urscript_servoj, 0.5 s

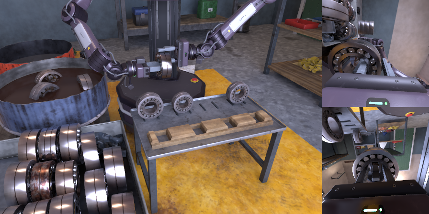R joints 28 28 -69 75 -64 44 -7, 256 58 481, -48 88 -2, -88 -48 0, 40. L joints -26 59 -48 115 10 35 -73, 258 55 527, 47 -88 0, 0 0 100, 39. Torso joints 404. Base. Camera 1224 264 872, -83 -18 -52, -21 98 -1
servoj([0.4916, 0.4841, -1.2071, 1.3096, -1.1226, 0.7695, -0.1202]) # right
rq_move(161) # right
servoj([-0.4511, 1.0364, -0.8403, 2.0094, 0.1682, 0.6143, -1.2776]) # left
rq_move(164) # left
set_torso([0.404])
set_base([0.000, 0.000, 0.0000])

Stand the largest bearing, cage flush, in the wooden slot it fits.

servoj([0.4952, 0.4781, -1.2140, 1.2940, -1.1278, 0.7951, -0.1328]) # right
rq_move(117) # right
servoj([-0.4544, 1.0411, -0.8392, 2.0157, 0.1718, 0.6135, -1.2788]) # left
rq_move(254) # left
